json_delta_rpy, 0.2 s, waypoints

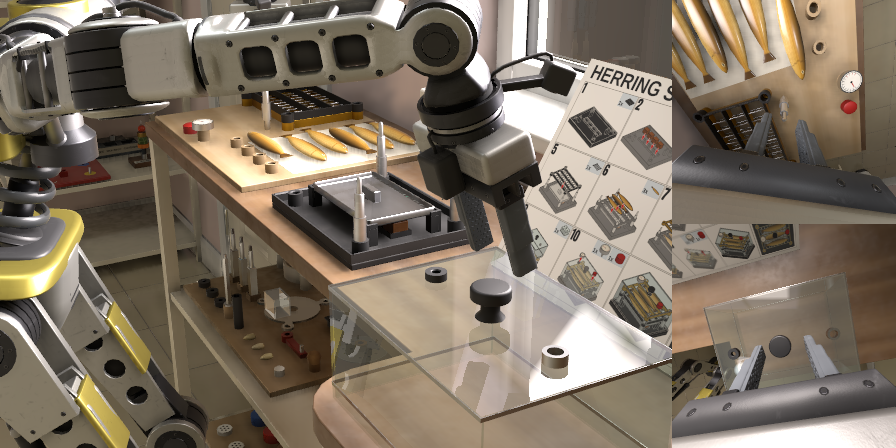R 536 -538 203, 28 12 -95, 39 -92 0, 55. L 302 544 142, 0 0 -100, -99 13 0, 34. Base. Camera 365 -1313 539, 3 93 -37, 100 -5 -3

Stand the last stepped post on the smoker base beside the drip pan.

{"right": {"position": {"x": -0.2, "y": -0.1, "z": 0.1}}, "left": {"position": {"x": -0.5, "y": -0.9, "z": -33.0}, "rotation": {"roll": 0.0, "pitch": 0.0, "yaw": 0.1}}, "base": {"forward": -0.1, "left": 0.0, "turn_left": 0.0}}
